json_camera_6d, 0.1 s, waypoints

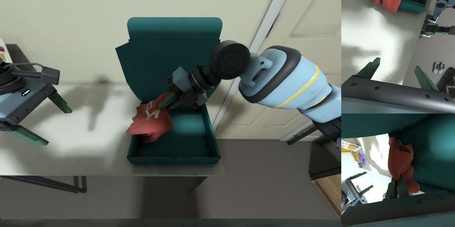R -20 -19 361, -70 48 53, 72 46 52, 7. L -313 28 307, 0 66 75, 0 75 -66, 93. Base. Head 0 49. Camera 424, 0 -66 -75
{"right": {"position": [-0.020, -0.019, 0.361], "rotation": [-0.003, -0.748, 0.664, 0.716, 0.461, 0.524], "gripper": 0.007}, "left": {"position": [-0.313, 0.028, 0.307], "rotation": [1.000, 0.002, 0.003, 0.001, 0.755, -0.656], "gripper": 0.093}, "base": [0.000, 0.000, 0.000], "head": [0.000, 0.850]}

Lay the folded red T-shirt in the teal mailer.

{"right": {"position": [0.001, -0.012, 0.368], "rotation": [-0.003, -0.749, 0.663, 0.692, 0.477, 0.542], "gripper": 0.006}, "left": {"position": [-0.313, 0.028, 0.307], "rotation": [1.000, 0.000, 0.006, 0.004, 0.755, -0.655], "gripper": 0.093}, "base": [0.000, 0.000, 0.000], "head": [-0.011, 0.850]}
